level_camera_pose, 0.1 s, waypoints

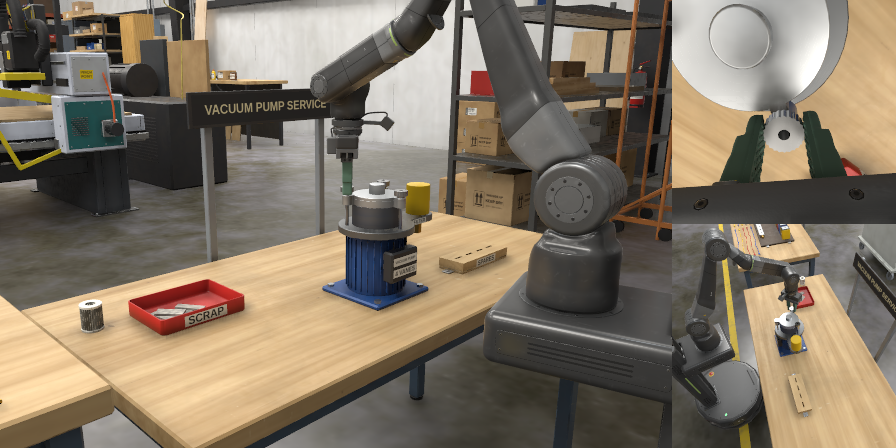R 26 263 1341, 0 100 0, -4 0 -100, 29. Base. Camera 514, 0 25 97, 100 0 0
R506566585500600500496500400029 B500500500

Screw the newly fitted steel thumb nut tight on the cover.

R506566585500600500458500409037 B500501500
